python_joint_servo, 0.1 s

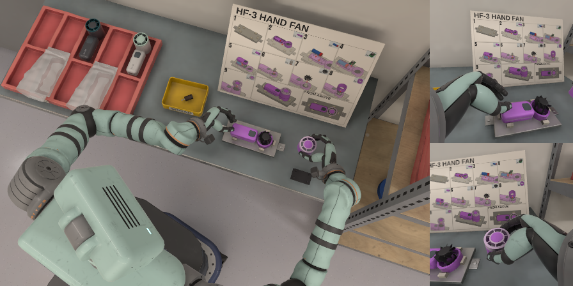R joints 29 35 -2 92 87 -68 47, 580 -220 78, 3 76 -64, 100 -4 0, 41, tips 12 12 105, 19 65 105, 4 67 105. L joints 46 31 -51 117 30 -89 144, 510 -1 91, 32 -66 -68, -90 -44 0, 13, tips 12 -26 104, 18 -52 105, 3 -52 105. Torso joints 220. Base. Camera 146 -215 1263, 24 18 -95, 56 -83 -2
right.servo_j([0.513, 0.616, -0.044, 1.598, 1.522, -1.195, 0.820])
right.gripper.move(0.041)
right.move_thumb(0.012, 0.012, 0.105)
right.move_index(0.019, 0.065, 0.105)
right.move_middle(0.004, 0.067, 0.105)
left.servo_j([0.804, 0.542, -0.894, 2.047, 0.519, -1.553, 2.513])
left.gripper.move(0.013)
left.move_thumb(0.012, -0.026, 0.104)
left.move_index(0.018, -0.052, 0.105)
left.move_middle(0.003, -0.052, 0.105)
torso.move(0.220)
base.move(0.000, 0.000, 0.000)

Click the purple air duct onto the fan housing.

right.servo_j([0.503, 0.593, -0.094, 1.773, 1.305, -1.222, 1.055])
right.gripper.move(0.027)
right.move_thumb(0.015, 0.046, 0.094)
right.move_index(0.018, 0.043, 0.100)
right.move_middle(0.004, 0.054, 0.102)
left.servo_j([0.862, 0.535, -0.958, 1.960, 0.488, -1.356, 2.432])
left.move_index(0.018, -0.053, 0.105)
left.move_middle(0.003, -0.053, 0.105)
base.move(0.000, 0.000, -0.001)
